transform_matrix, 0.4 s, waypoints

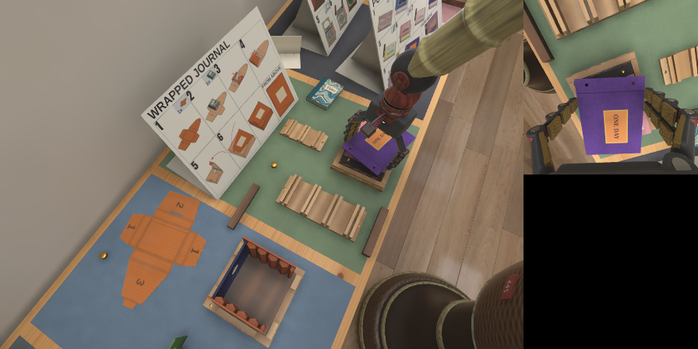R 588 -144 61, 0 1 -100, 98 -18 0, 119. Base. Camera 551 351 747, 29 -34 -89, -79 -61 -3
matrix: 0.180 0.984 -0.003 0.588 0.984 -0.180 0.006 -0.144 0.005 -0.004 -1.000 0.061; gripper: 0.119
base: 0.000 0.000 0.000

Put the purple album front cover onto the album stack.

matrix: -0.114 0.993 -0.007 0.584 0.993 0.114 0.006 -0.135 0.007 -0.006 -1.000 0.053; gripper: 0.110
